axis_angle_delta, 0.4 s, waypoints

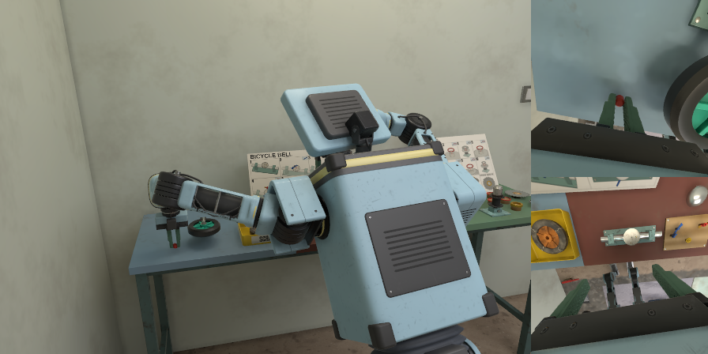R 428 -63 248, 0 0 -100, 0 -100 0, 110. L 525 536 33, 1 0 -100, -13 -99 0, 15. Base. Camera -796 604 669, 91 -30 -29, -32 -95 -4

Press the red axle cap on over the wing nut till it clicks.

right position: 0.0 0.0 0.0
left position: 0.0 -0.7 8.5; rotation: 0.00 -0.03 1.00 3.2; gripper: 0.7
base: 0.0 0.0 0.0
